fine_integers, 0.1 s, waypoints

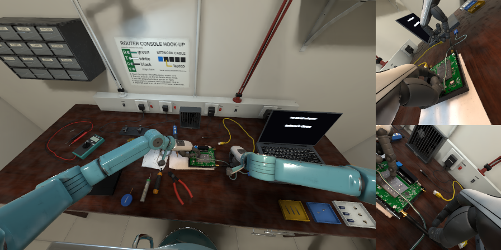R 442 -183 796, 1 2 -100, 100 2 2, 0, tips 16 38 123, 17 55 123, 6 44 73. L 481 27 765, 5 -14 -99, -36 92 -15, 0, tips 33 -78 95, 29 -110 121, 5 -40 64. Base. Head 3 47. Camera 155 5 1343, 69 4 -73, 6 -100 0
44153,-18280,79586,-21945,-22384,-438,0,1586,3829,12268,1652,5531,12349,636,4367,7323,48116,2720,76458,-5732,30553,-2277,0,3252,-7794,9456,2852,-10981,12145,536,-4028,6380,0,0,0,602,8147

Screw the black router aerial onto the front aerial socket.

44177,-18679,79386,-22331,-22592,-884,632,1499,3152,12476,1496,6219,12537,585,4361,7362,48074,2808,76266,-5870,30547,-2122,0,3331,-7811,9431,2831,-10688,12240,536,-4030,6370,7,47,3,577,8148
